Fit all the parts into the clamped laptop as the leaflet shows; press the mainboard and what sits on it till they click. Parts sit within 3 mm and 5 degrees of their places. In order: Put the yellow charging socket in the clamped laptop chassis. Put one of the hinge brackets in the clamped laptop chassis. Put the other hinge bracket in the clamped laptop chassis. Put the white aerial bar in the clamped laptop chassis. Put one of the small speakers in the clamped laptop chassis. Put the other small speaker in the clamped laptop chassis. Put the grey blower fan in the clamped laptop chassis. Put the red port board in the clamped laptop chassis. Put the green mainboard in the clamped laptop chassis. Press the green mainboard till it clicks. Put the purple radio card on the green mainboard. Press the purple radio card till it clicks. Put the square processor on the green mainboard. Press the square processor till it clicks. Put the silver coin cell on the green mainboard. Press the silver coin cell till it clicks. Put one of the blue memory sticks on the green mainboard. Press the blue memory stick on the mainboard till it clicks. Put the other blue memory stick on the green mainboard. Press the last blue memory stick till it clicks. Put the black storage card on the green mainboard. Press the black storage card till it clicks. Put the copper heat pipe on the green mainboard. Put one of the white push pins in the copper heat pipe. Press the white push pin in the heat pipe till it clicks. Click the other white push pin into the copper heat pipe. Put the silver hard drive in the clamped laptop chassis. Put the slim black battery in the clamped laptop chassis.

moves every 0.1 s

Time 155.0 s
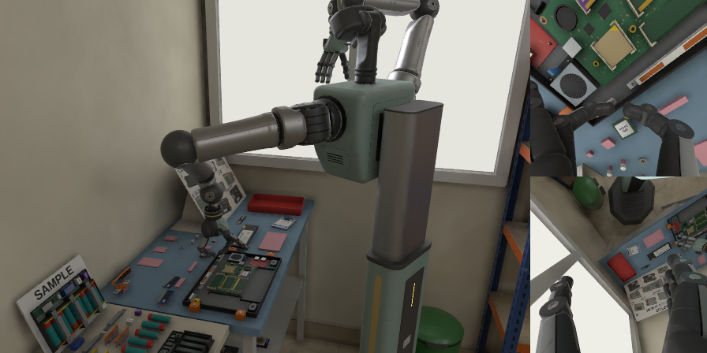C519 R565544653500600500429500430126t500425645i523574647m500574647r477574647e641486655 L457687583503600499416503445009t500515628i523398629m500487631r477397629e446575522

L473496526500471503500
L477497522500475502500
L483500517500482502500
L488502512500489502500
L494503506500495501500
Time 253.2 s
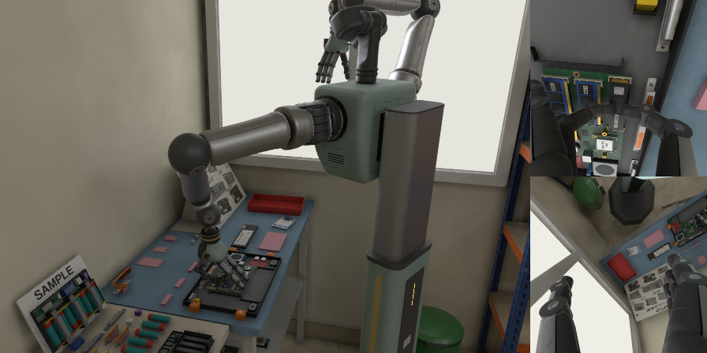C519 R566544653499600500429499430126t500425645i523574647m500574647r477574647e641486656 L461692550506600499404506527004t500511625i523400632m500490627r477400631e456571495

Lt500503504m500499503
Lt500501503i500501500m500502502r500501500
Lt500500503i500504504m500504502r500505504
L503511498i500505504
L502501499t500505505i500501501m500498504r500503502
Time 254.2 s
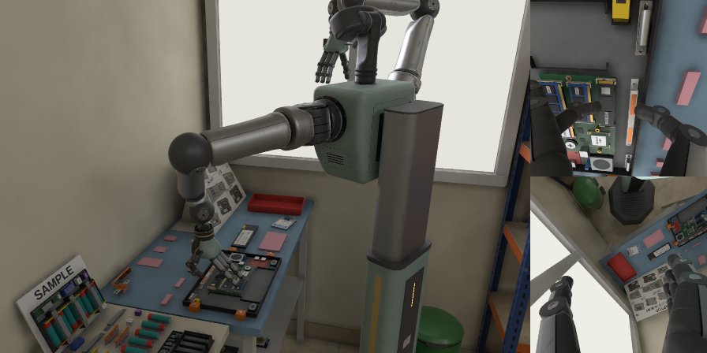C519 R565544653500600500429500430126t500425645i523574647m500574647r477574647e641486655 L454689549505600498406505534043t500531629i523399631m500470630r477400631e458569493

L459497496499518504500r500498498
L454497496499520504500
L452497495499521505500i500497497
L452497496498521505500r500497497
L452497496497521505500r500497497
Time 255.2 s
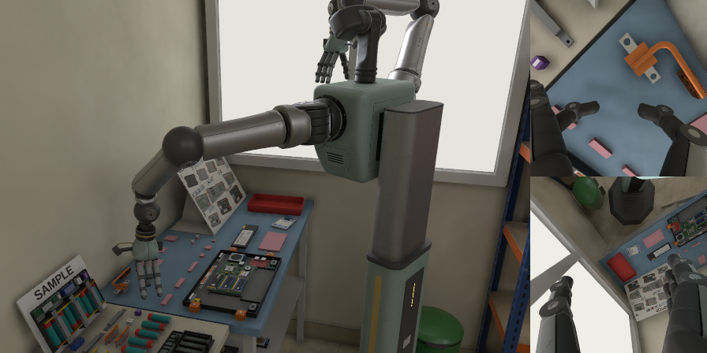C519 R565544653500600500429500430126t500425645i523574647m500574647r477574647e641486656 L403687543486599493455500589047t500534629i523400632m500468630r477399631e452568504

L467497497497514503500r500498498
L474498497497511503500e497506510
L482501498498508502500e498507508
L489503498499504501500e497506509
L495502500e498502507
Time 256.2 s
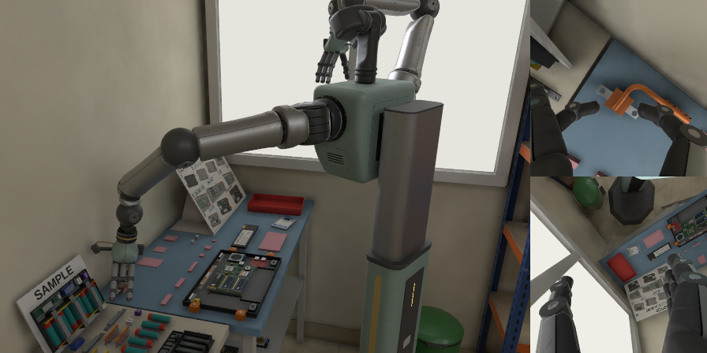C519 R565544653500600500429500430126t500425645i523574647m500574647r477574647e642486656 L389687541481598492472503596047t500534629i523400632m500468630r477397629e449571510

L502504500
L502509500
L501508500
L501505500
L501502500
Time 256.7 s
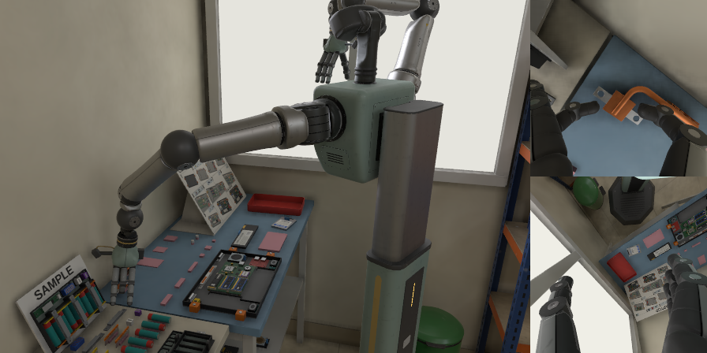C519 R565544653500600500429500430126t500425645i523574647m500574647r477574647e642486656 L389691541481598491472503596047t500534629i523400632m500468630r477397629e449572512

hold
hold
Lt500499500i500497497m500502500
Lt500496500m500505500
hold
Li500497497m500505500
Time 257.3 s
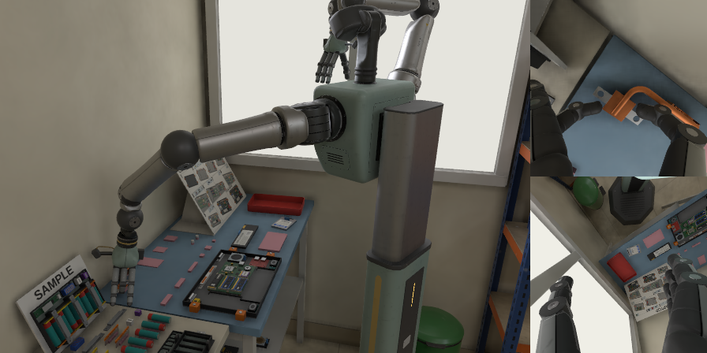C519 R565544653500600500429500430126t500425645i523574647m500574647r477574647e642486656 L389691541481598492472503596041t500531629i523400632m500472630r477397629e449573512

Lt500495499m500505500
Lt500494499i500497497m500505500
Lt500495500m500499500
Lt500499500m500503499r500501501
Lt500499499i500498499m500507497r500504503
L502498499t500499499i500500499r500505505
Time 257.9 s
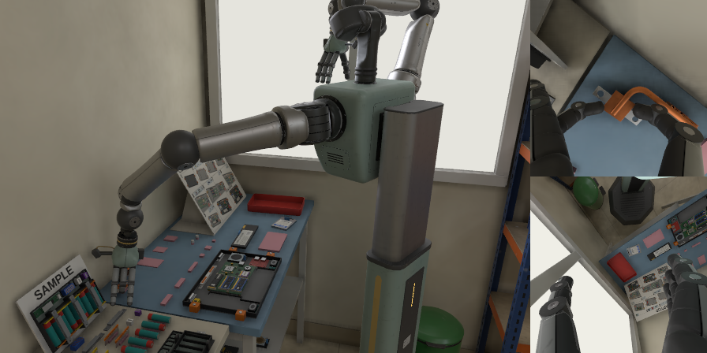C519 R565544653500600500429500430126t500425645i523574647m500574647r477574647e642486656 L389691541481598492472503596035t500528629i523401632m500475630r477399630e449573512

L501495500t500498499i500501501r500506505
L501491500i500504503m500505499r500505504
L501487500i500505504
L502484500t500496499i500503502m500505499r500503502
L501483500t500496498i500504503r500504503
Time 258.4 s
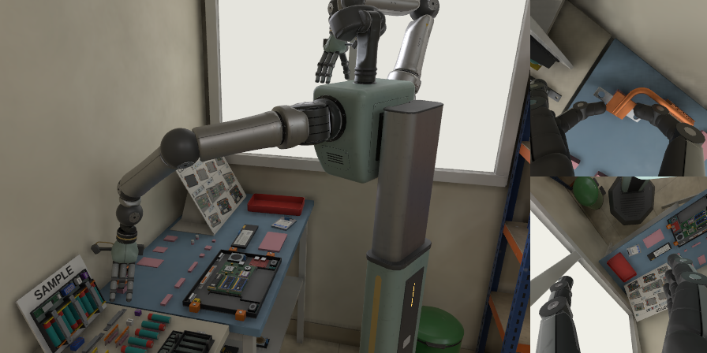C519 R565544653500600500429500430126t500425645i523574647m500574647r477574647e642486656 L389686541481598492472503596034t500528629i523405635m500477630r477405635e450570509

L501488500i500505503r500505504
Li500506504r500505503
L501498500i500505503r500503502
Li500504503
Li500493495r500494496
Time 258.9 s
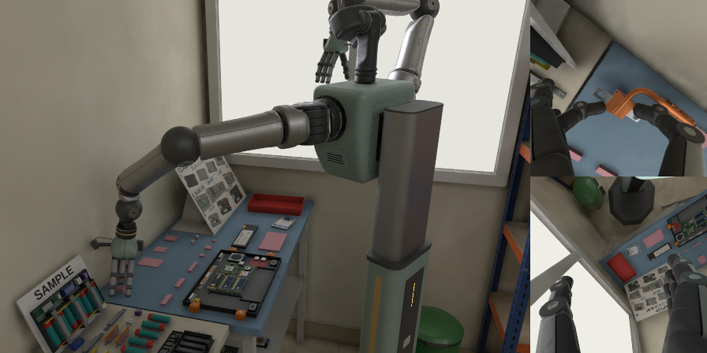C519 R565544653500600500429500430126t500425645i523574647m500574647r477574647e642486656 L389684541481598491472503596033t500528629i523412640m500476631r477411639e450569508

Lr500492494
Li500492494
Li500492494r500493495
Li500492494r500493494
Li500494495r500494495
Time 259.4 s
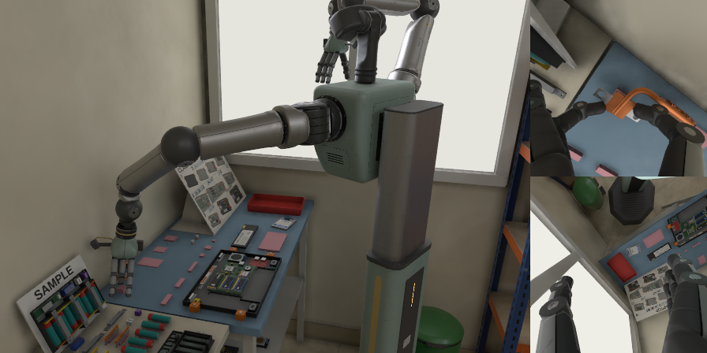C519 R565544653500600500429500430126t500425645i523574647m500574647r477574647e642486656 L389684541481598491472503596033t500528629i523399631m500476631r477400632e450569508

hold
hold
hold
hold
L509494502
L517490505
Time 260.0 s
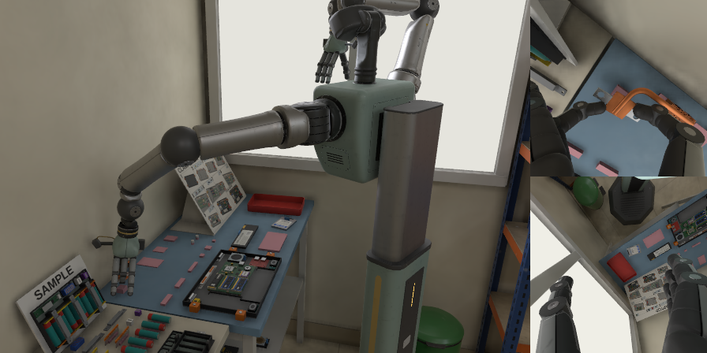C519 R565544653500600500429500430126t500425645i523574647m500574647r477574647e642486656 L391682542481598492472503596033t500528629i523397629m500477631r477396628e450569508

L528491508500499499500
L537496511500500497500
L545498513500500496500
L549498515500499496500
L552498515500499496500
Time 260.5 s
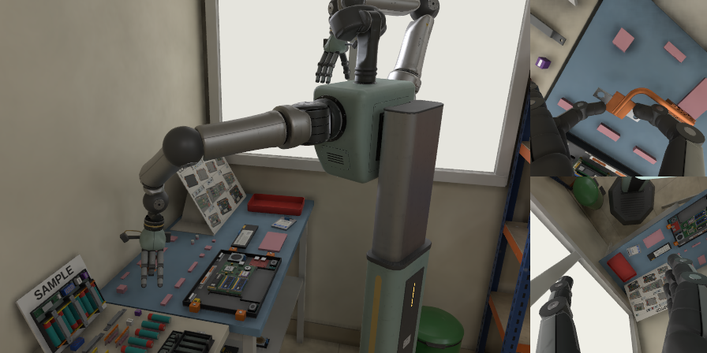C519 R565544653500600500429500430126t500425645i523574647m500574647r477574647e642486656 L413681549486599491471504596033t500528629i523397629m500477631r477396628e453568502

L552499516501500496500
L552499515501500496500e499497501
L552499515500500496500e497497505
L551498516500500496500
L552499516500499496500
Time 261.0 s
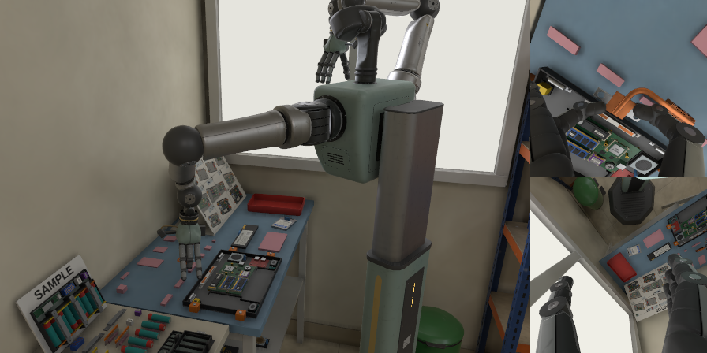C519 R565544653500600500429500430126t500425645i523574647m500574647r477574647e641486656 L440681558493599492471506596033t500528629i523397629m500477631r477396628e452568503

L552499515500499496500
L552499515501500496500
L547499514501500497500
L542499512500500497500
L536503510500500497500
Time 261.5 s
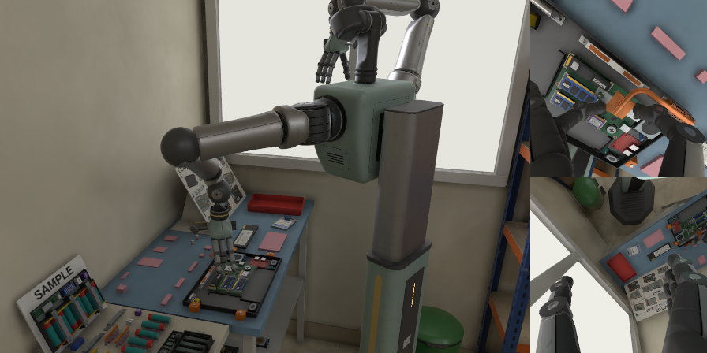C519 R565544653500600500429500430126t500425645i523574647m500574647r477574647e641486656 L465681566499600492471507595033t500528629i523397629m500477631r477396628e449571510

L527507508500499497500
L516511505
L506513502e498505510
L501508499e499501505
L500502499
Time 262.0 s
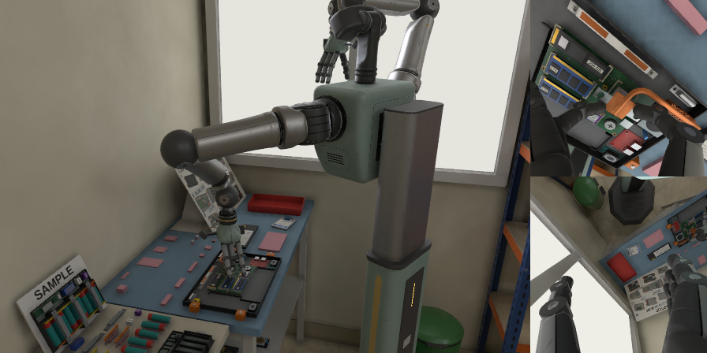C519 R565544653500600500429500430126t500425645i523574647m500574647r477574647e641486656 L471687567501600492470508595033t500528629i523397629m500477631r477396628e448574516

L501499500
hold
L501500500
L501506500501501500500
L500512500501502500500
L501512500
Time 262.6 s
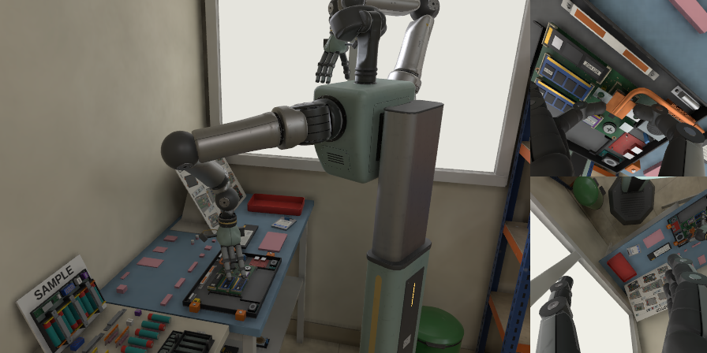C519 R565544653500600500429500430126t500425645i523574647m500574647r477574647e641486656 L471689568501600493472507596033t500528629i523397629m500477631r477396628e448575517

L501507500
Li500497497r500498498
L501501499
hold
hold
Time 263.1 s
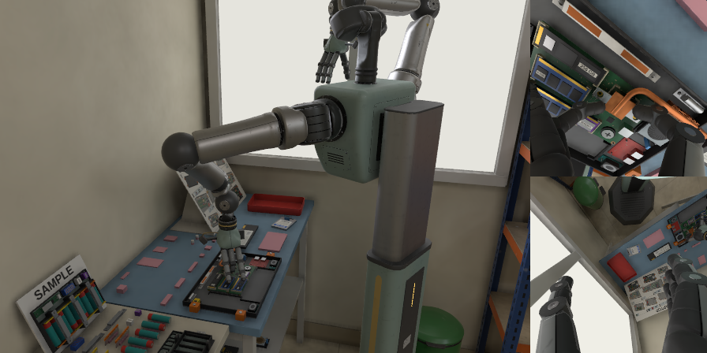C519 R566544653500600500429499430126t500425645i523574647m500574647r477574647e641486656 L471691568501600493472507596033t500527628i523396628m500476631r477395627e448576517

L501499499i500498498
L501497500499501500500t500498500
hold
hold
hold
L501500499
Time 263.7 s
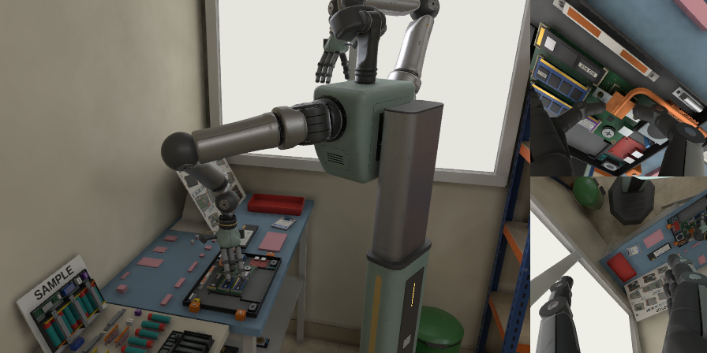C519 R565544653500600500429500430126t500425645i523574647m500574647r477574647e641486656 L470691568501600493473507596033t500527628i523394626m500476631r477395627e448575518

L501502499
L501503499
hold
hold
L501499500
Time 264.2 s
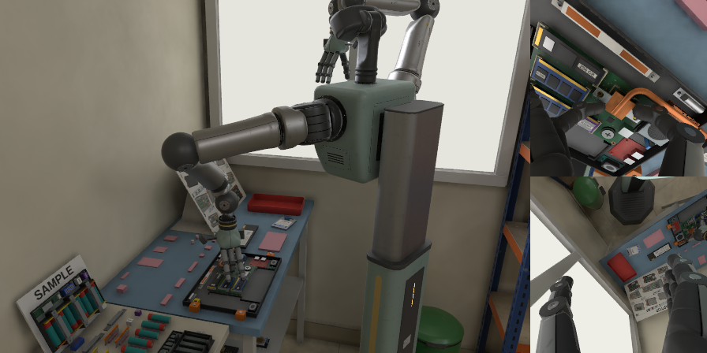C519 R566544653500600500429499430126t500425645i523574647m500574647r477574647e641486656 L470691568501600493473507596033t500527628i523394626m500476631r477395627e448576518

L501497500
hold
L501498499
L501499499
L501501499
L501502500
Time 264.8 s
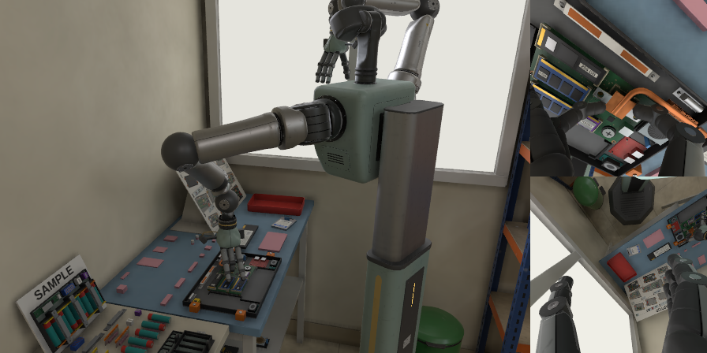C519 R566544653500600500429500430126t500425645i523574647m500574647r477574647e641486656 L470691568501600493473507596033t500527628i523394626m500476631r477395627e448575517

L501503500
hold
hold
L501499500
L501497500
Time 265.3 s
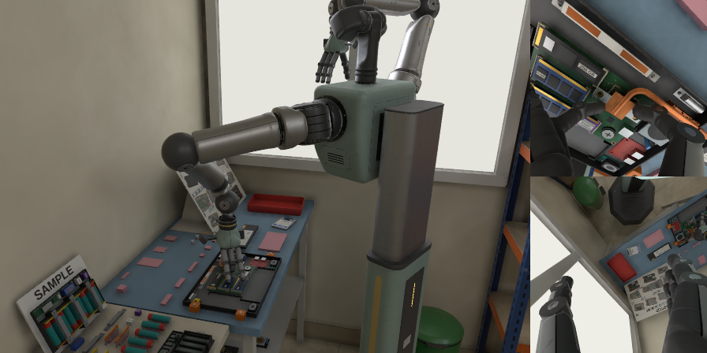C519 R566544653500600500429500430126t500425645i523574647m500574647r477574647e641486656 L470691568501600493473507596033t500527628i523394626m500476631r477395627e448576518

hold
L501498499
L501499499
L501501500
L501502500
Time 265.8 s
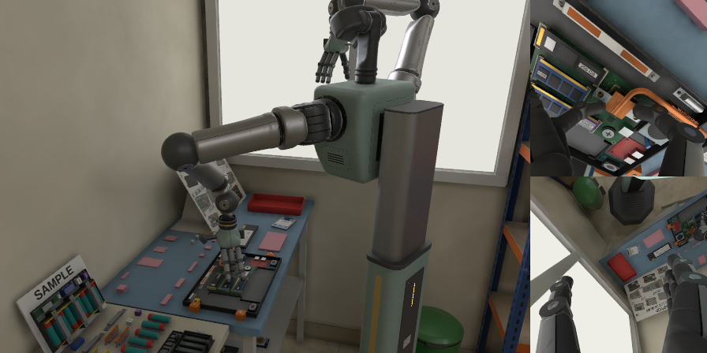C519 R566544653500600500429500430126t500425645i523574647m500574647r477574647e641486656 L471691568501600493473507596033t500527628i523394626m500476631r477395627e448576517

L501502500
L501502499
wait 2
Lt500499500m500503499
Lt500499500m500501500r500499500
Lt500501500m500499500r500499500
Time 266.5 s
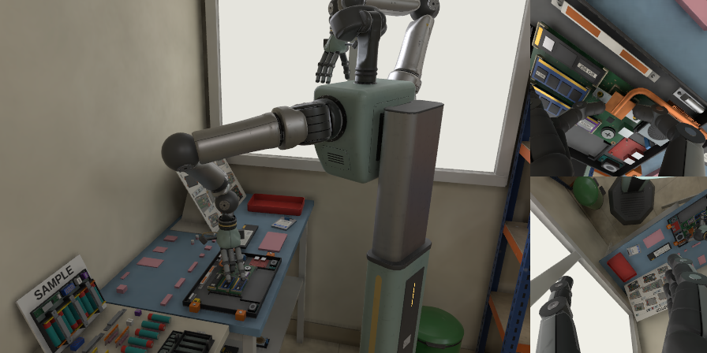C519 R566544653500600500429499430126t500425645i523574647m500574647r477574647e641486656 L470691568501600493473507596033t500527627i523394626m500476631r477395627e448576517

hold
Lt500502500m500498500
Lt500502500r500501501
Lt500507501m500494500
Lt500509504i500501501m500493500r500501501
